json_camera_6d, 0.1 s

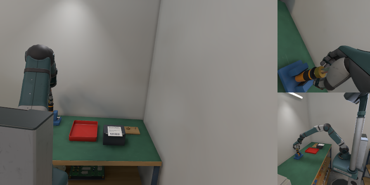R -543 45 1278, 2 93 37, -49 -31 81, 41, tips 15 19 125, 22 75 125, 5 74 126. Base. Camera 594, 13 -96 -26
{"arm": {"position": [-0.543, 0.045, 1.278], "rotation": [-0.871, 0.199, -0.450, -0.492, -0.311, 0.813], "gripper": 0.041, "thumb": [0.015, 0.019, 0.125], "index": [0.022, 0.075, 0.125], "middle": [0.005, 0.074, 0.126]}, "base": [0.000, 0.000, 0.000]}

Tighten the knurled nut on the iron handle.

{"arm": {"position": [-0.544, 0.045, 1.277], "rotation": [-0.805, 0.320, -0.499, -0.587, -0.312, 0.747], "gripper": 0.045, "thumb": [0.015, 0.017, 0.124], "index": [0.022, 0.077, 0.125], "middle": [0.005, 0.077, 0.126]}, "base": [0.000, 0.000, 0.000]}
